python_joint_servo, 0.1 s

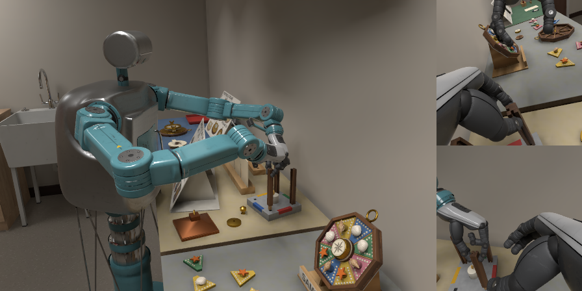R joints 82 52 -72 92 -76 45 -149, 566 -140 252, -18 68 -71, 97 25 -1, 52, tips 16 13 124, 21 80 125, 4 80 125. L joints 82 11 -70 57 94 -62 -7, 581 -29 176, -29 -23 -93, -62 78 0, 1, tips 15 -36 123, 18 -61 125, 6 -44 67. Torso joints 305. Base. Camera 566 -1136 648, -14 94 -32, 99 14 -4
right.servo_j([1.425, 0.901, -1.255, 1.608, -1.333, 0.779, -2.602])
right.gripper.move(0.052)
right.move_thumb(0.016, 0.013, 0.124)
right.move_index(0.021, 0.080, 0.125)
right.move_middle(0.004, 0.080, 0.125)
left.servo_j([1.438, 0.198, -1.224, 1.001, 1.643, -1.082, -0.124])
left.gripper.move(0.001)
left.move_thumb(0.015, -0.036, 0.123)
left.move_index(0.018, -0.061, 0.125)
left.move_middle(0.006, -0.044, 0.067)
torso.move(0.305)
base.move(0.000, 0.000, 0.000)

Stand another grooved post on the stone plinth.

right.move_thumb(0.016, 0.012, 0.124)
left.servo_j([1.434, 0.225, -1.245, 1.066, 1.592, -1.042, -0.020])
left.gripper.move(0.000)
left.move_thumb(0.018, -0.056, 0.116)
left.move_index(0.019, -0.041, 0.117)
